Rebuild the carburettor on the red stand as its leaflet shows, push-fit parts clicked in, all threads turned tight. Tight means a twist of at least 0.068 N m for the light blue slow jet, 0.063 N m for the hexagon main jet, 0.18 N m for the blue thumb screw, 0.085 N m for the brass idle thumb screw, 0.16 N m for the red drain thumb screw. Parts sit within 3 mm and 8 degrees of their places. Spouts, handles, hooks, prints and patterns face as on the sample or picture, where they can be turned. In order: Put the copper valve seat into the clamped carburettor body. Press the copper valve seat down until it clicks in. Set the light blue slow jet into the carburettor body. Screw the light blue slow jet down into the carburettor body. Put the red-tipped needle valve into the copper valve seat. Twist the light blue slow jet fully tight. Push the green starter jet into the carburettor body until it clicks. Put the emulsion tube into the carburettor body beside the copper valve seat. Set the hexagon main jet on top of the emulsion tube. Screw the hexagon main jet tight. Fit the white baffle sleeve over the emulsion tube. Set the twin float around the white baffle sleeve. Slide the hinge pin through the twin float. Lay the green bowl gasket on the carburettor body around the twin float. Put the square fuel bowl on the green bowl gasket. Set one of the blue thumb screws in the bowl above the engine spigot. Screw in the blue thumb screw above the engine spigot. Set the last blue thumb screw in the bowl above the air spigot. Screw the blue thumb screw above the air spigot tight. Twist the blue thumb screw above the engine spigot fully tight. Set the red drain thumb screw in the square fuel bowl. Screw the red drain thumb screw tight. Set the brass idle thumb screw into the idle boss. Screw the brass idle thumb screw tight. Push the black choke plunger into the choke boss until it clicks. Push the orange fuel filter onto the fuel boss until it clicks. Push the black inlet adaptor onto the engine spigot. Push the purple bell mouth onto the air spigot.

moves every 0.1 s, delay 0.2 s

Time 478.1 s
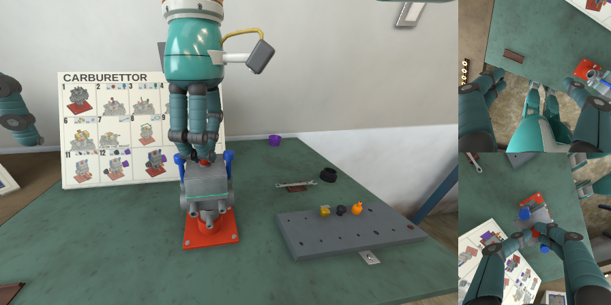C529 R490528300500600500466500406006t500487645i512507645m488513647e564479298 L430518283500600500587500549095t500556646i512445647m488444647e372457235 E491529

hold
R498502500499507501500t500506498
R498502500499514501500m500493497
R498502500500517501500
R498502499500516500500t500505498i500506502
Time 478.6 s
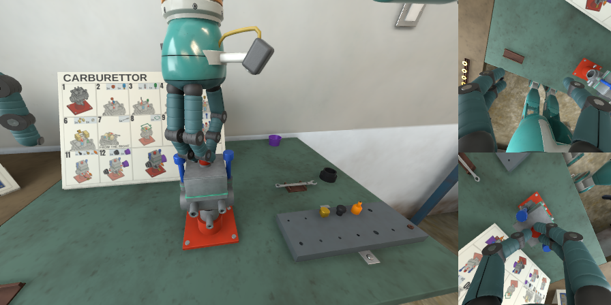C529 R490528300500600500458500409006t500487645i512507645m488513647e564479298 L430518283500600500587500549095t500556646i512445647m488444647e372457235 E491529

R498501500500510500500
hold
hold
R498501500500506501500
R498501500500512501500m500492497
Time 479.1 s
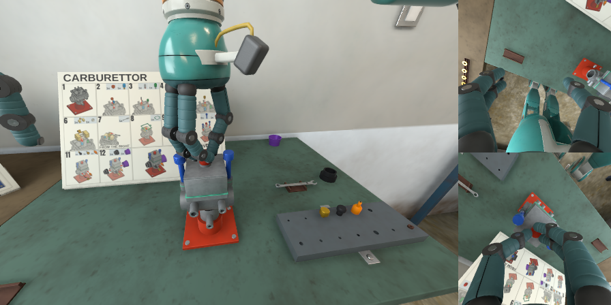C529 R490528300500600500440500420005t500488645i512506645m488514646e564479298 L430518283500600500587500549095t500556646i512445647m488444647e372457235 E491529

R498501500500514501500
R498501500500514500500
R498502500500509500500
hold
hold
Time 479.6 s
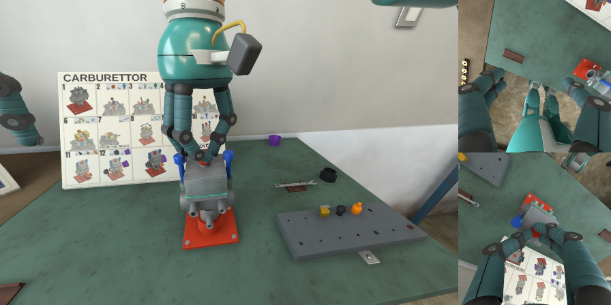C529 R490528300500600500426500432005t500488645i512506645m488514646e564480298 L430518283500600500587500549095t500556646i512445647m488444647e372457235 E491529

R498502500500508500500
R498502500500514500500
R499502500501511501500
hold
hold
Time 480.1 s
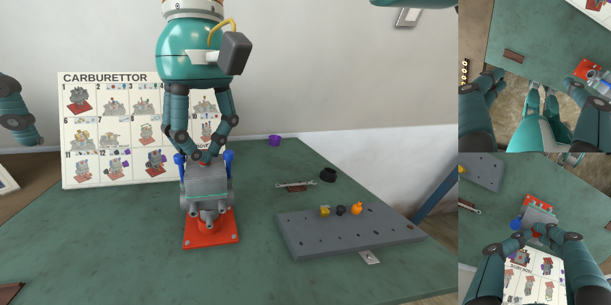C529 R490528300500600500418500442005t500488645i512506645m488513646e564480298 L430518283500600500587500549095t500556646i512445647m488444647e372457235 E491529

R500500500500500500500
hold
hold
Ri500502501m500493498
hold
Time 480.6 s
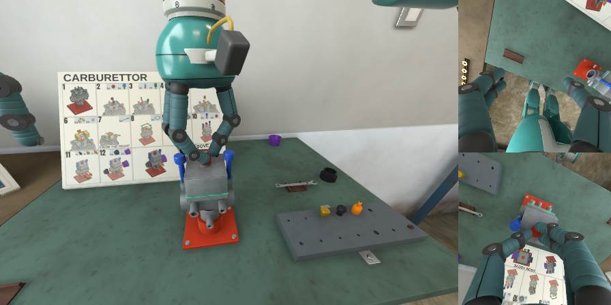C529 R490528300500600500417500445006t500488645i512509646m488513646e565480298 L430518283500600500587500549095t500556646i512445647m488444647e372457235 E491529

Rt500503499i500499500m500496499
Rt500501500i500499500m500499500
R500501500t500499500i500501500m500501500
Rt500497500i500503500m500503500
Rt500496500i500505500m500504500
hold
Rm500503500
Ri500503500m500501500
R499499500500495500500
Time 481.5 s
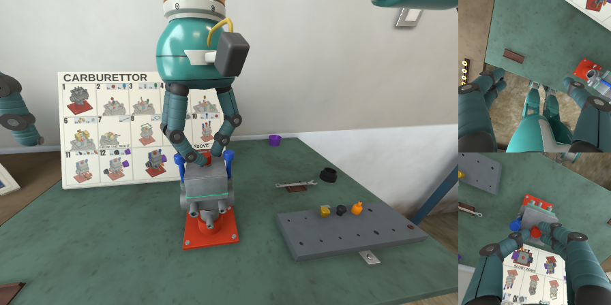C529 R490528300500600500416500445015t500483645i512514646m488517646e565480298 L430518283500600500587500549095t500556646i512445647m488444647e372457235 E491529

R499497501500478500500i500502500m500499500
R498496501500463500500t500499500m500499500
R499497501500456500500i500501500m500500501
R499500500500455500500m500501500
R499504500500455499500t500499500
